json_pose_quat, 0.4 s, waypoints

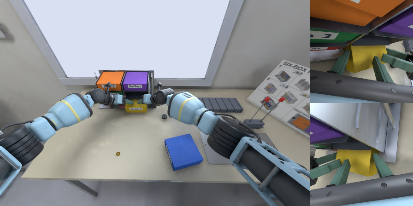R 696 65 69, 48 56 -67, 31 -83 -46, 56. L 695 162 69, 48 -57 -67, -35 -82 45, 56. Base. Head 0 44. Camera 153 0 593, 72 0 -69, 0 -100 0
{"right": {"position": [0.696, 0.065, 0.069], "rotation": [0.281, -0.911, -0.082, -0.291], "gripper": 0.056}, "left": {"position": [0.695, 0.162, 0.069], "rotation": [0.279, 0.908, -0.104, 0.295], "gripper": 0.056}, "base": [0.000, 0.000, 0.000], "head": [-0.001, 0.768]}

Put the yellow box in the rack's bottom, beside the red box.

{"right": {"position": [0.696, 0.071, 0.070], "rotation": [0.292, -0.907, -0.084, -0.293], "gripper": 0.055}, "left": {"position": [0.695, 0.155, 0.068], "rotation": [0.288, 0.905, -0.111, 0.292], "gripper": 0.055}, "head": [-0.003, 0.768]}
